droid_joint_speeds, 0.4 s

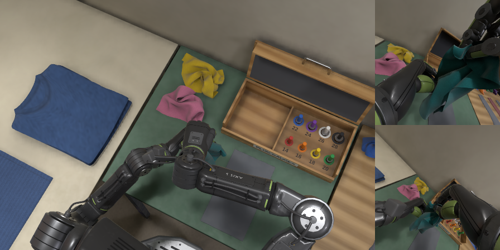R joints 107 18 -88 118 60 -85 87, 436 43 1143, 17 4 -98, 95 26 18, 0, tips 16 47 122, 19 59 126, 5 55 126, -13 49 122, -28 50 109. L joints 7 12 -19 124 25 -53 70, 473 15 1017, 25 -90 -36, -96 -28 1, 0, tips 17 -42 125, 23 -55 127, 4 -45 124, -13 -47 122, -27 -49 109. Torso joints 471. Base. Camera 84 -174 2371, 29 19 -94, 45 -89 -4

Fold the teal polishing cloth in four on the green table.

[0.00, 0.00, 0.00, 0.00, 0.00, 0.00, 0.00, 1.00, 0.000, 0.000, 0.000, 0.000, 0.000, 0.000, 0.000, 0.000, 0.000, 0.000, 0.000, 0.000, 0.000, 0.000, 0.000, 0.03, 0.06, 0.02, 0.02, 0.07, -0.05, 0.00, 1.00, 0.000, 0.000, 0.000, 0.000, 0.000, 0.000, 0.000, 0.000, 0.000, 0.000, 0.000, 0.000, 0.000, 0.000, 0.000, 0.000, 0.000, 0.000, 0.000]
